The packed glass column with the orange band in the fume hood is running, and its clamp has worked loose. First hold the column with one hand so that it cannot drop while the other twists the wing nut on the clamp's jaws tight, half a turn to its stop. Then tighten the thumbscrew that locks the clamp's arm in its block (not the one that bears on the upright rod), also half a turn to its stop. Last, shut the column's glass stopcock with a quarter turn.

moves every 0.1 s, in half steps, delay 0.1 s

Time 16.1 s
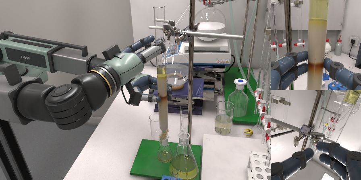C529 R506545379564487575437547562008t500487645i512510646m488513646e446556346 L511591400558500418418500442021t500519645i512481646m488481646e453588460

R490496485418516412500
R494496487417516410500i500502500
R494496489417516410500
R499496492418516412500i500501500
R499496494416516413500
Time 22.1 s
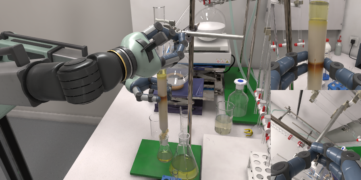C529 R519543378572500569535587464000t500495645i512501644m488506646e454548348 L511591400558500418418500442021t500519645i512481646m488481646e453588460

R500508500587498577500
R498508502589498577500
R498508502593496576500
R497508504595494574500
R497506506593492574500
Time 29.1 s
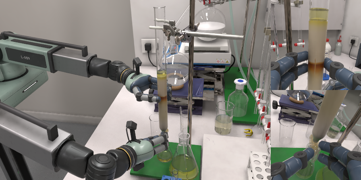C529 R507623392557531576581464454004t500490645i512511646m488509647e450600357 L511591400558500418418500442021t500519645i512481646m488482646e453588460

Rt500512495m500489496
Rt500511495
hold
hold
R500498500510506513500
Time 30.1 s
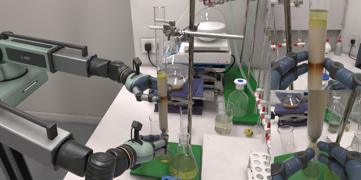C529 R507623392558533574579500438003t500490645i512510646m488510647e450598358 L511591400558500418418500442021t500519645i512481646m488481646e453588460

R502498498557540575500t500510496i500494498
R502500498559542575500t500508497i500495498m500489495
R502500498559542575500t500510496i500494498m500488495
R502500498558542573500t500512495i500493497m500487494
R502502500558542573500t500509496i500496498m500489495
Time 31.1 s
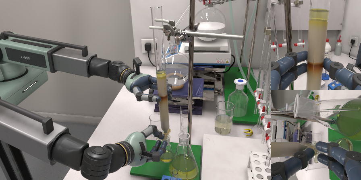C529 R508624391563538568485592463002t500490645i512507645m488509647e447597361 L511591400558500418418500442020t500518645i512481647m488481647e453588460

R500500502517512520500i500495498
Rt500512494m500487494
hold
R500500502
hold
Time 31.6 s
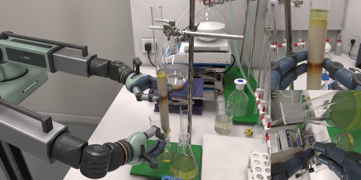C529 R508624391563539567472592474000t500490645i512504644m488510647e447596361 L511591400558500418418500442020t500518645i512481647m488480647e453588460

Rt500509496i500498499m500490496
R500498502t500503499i500499500m500496499
R500498500t500499500i500501500m500501500
R496494497t500497500i500504500m500503500 L500498500
R491492491t500495500i500506500m500505500 L502498498
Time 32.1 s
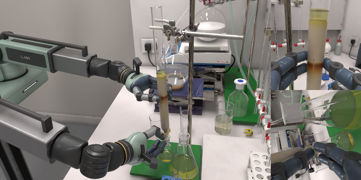C529 R508624391563539567472592474003t500488645i512504644m488512647e447596361 L511591400558500418418500442020t500518645i512481647m488481647e453588460

R481484482t500486500i500515502m500513499
R472478475t500489500i500515502m500511499 Lt500493498i500507498m500508498
R461466469i500512502m500508499 Lt500497499i500503499m500503499
R455458464i500507501m500503500 Lt500501500i500499500m500499500
R449448463 Lt500503500i500497500m500496500
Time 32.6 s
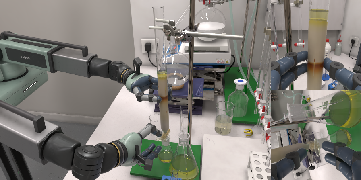C529 R503620386564539567472592474029t500476645i512520646m488523646e441592357 L511591400558500418418500442022t500519645i512481647m488480647e453588459

R444444461 L500498502t500500499i500499500m500499500
R447442467m500499500 L497498506t500502500i500498500m500498500
R452446472 L490498515t500509500i500491500m500492500
R463456481 L481498525t500518501i500483500m500484500
R472466486 L475498536
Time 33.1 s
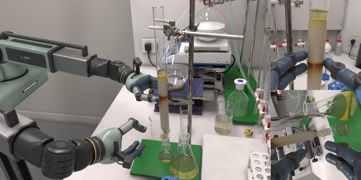C529 R492608379564539567472592474030t500476645i512522646m488523647e431582351 L511591402558500418418500442033t500525645i512475647m488475647e452588461

R483480492 L470498544
L465498553
L459498558
R500498500 L459498558t500501500
L463498553
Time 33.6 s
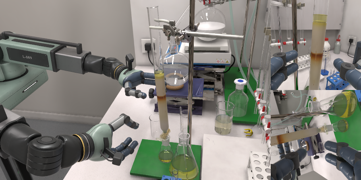C529 R489605377564539567472592474030t500476645i512522646m488523647e429580350 L503591412558500418418500442059t500538646i512462647m488463647e443588471

L468498545
L476500533
L483500524
L490498513
hold
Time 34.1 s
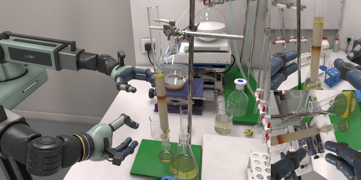C529 R489605377563539567472592474030t500476645i512522646m488523647e429580350 L497591420558500418418500442059t500539646i512462647m488463647e438588477

hold
L500498502
hold
L500498500t500495500i500505500m500504500
L503490494t500496500i500503500m500503500
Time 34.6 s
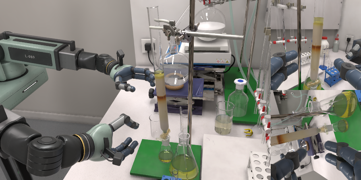C529 R489605377563539567472592474030t500476645i512522646m488523647e429580350 L497591421558500418418500442059t500539646i512462647m488463647e438588477

L510478485t500496500i500505500m500504500
L518464471500500498500t500496499m500504499
L525454462499500496500t500499500i500501500m500501500
L530452454497500494500i500501500m500501500
L533456449t500496500i500505499m500505500
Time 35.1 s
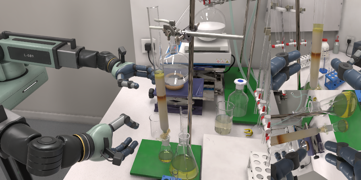C529 R489605377563539567472592474030t500476645i512522646m488523647e429580350 L500585415558499418418501442050t500534645i512467647m488467646e442583472

L535462445497500494500i500505500m500505500
L537470443t500499500i500501500m500501500
L534480451497500496500t500495499i500504499m500504499
L527488462497500496500t500498500i500502500m500502500
L515494480t500493499i500506499m500506499
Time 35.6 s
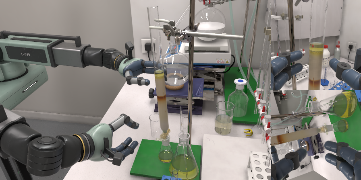C529 R489605377563539567472592474030t500476645i512522646m488523647e429580350 L508578404557496418418503442041t500530645i512471646m488471646e450580462

L507496491t500501500i500499500m500499500
Li500499500m500499500
Lt500497501i500504501m500504501
Lt500496501i500504501m500504501
hold
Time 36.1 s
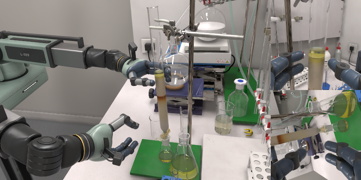C529 R489605377563539567472592474030t500476645i512522646m488523647e429580350 L510578402558495418418503442036t500527645i512474647m488474647e451580461

Lt500495500i500505500m500505500
Lt500495500i500506500m500506500
Lt500494500i500506500
Lt500497500i500506500m500506500
Li500501499m500501499
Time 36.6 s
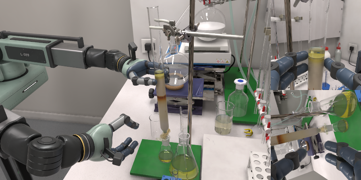C529 R489605377563539567472592474030t500476645i512522646m488523647e429580350 L510578402558495418418503442023t500521646i512480647m488481647e451580461

Lt500494498i500504498m500504498
Lt500489496i500507497m500507497
Lt500487495i500510497m500510497
L500498500
L502498500502500502500
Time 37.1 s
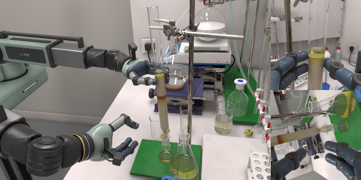C529 R489605377563539567472592474030t500476645i512522646m488523647e429580350 L510578402558495418418503442021t500520646i512481646m488482646e451580461

L504498497503500504500
L506498497503500506500
L508498497503500506500
L508498497503500506500
L508498497503500506500
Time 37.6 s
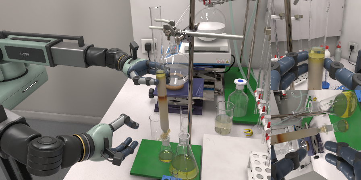C529 R489605377563539567472592474030t500476645i512522646m488523647e429580350 L511578401558498418418502442021t500519645i512481646m488482646e452578460

L506498497
L504498497503500504500
hold
hold
hold
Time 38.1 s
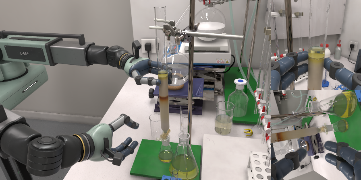C529 R489605377563539567472592474030t500476645i512522646m488523647e429580350 L512578400558501418418500442021t500519645i512481646m488482646e453577460

hold
L502498500
L502498500500500502500t500491497i500507498m500507498
Lt500497499i500502499m500502499
Lt500501500i500499500m500499500
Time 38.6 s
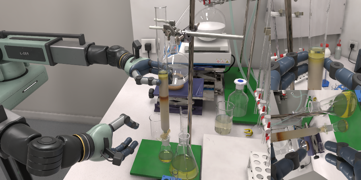C529 R489605377563539567472592474030t500476645i512522646m488523647e429580350 L512578400558501418418500442021t500520645i512481647m488482647e454576460

Lt500503500i500497500m500497500
Lt500505500i500495500m500495500
L500498500t500509500i500491500m500491500
Lt500507500i500493500m500493500
hold
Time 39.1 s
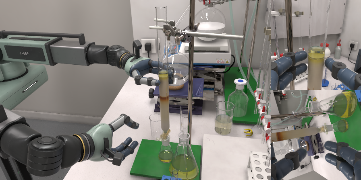C529 R489605377563539567472592474030t500476645i512522646m488523647e429580350 L512578400558502418418500442035t500527646i512475647m488475647e454576460

hold
hold
Lt500505500i500495500m500495500
hold
hold
